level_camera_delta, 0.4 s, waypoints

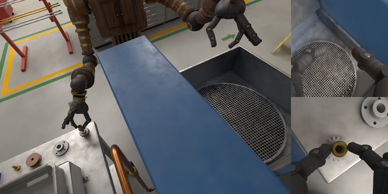R -462 723 417, -23 82 -53, -97 -22 8, 23, tips 0 -21 145, 23 78 145, 0 20 146, -23 78 145. L 223 350 492, -23 72 -66, -92 6 39, 37, tips 0 28 145, 23 -99 133, 0 -27 146, -23 -101 131. Camera 919, -11 78 62, 99 14 0

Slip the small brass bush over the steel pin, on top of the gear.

R498501500499500493485t500510497i500500500m500486496r500500500 L500500500500500500501t500500500i500497497m500500500r500497498
